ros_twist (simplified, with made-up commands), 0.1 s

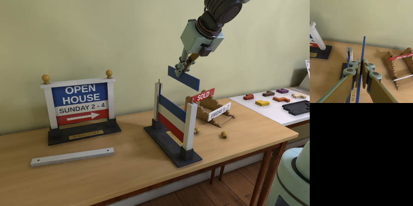R 318 -511 340, -3 -63 -77, -100 3 2, 4. Base. Camera 809 239 566, -41 -82 -40, -90 43 4

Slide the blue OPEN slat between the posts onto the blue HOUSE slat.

twist: {linear: {x: 0.128, y: 0.060, z: 0.018}, angular: {x: 0.03, y: 0.02, z: 0.07}}
gripper: {position: 0.000}
cmd_vel: {linear: {x: 0.000, y: 0.000}, angular: {z: 0.00}}
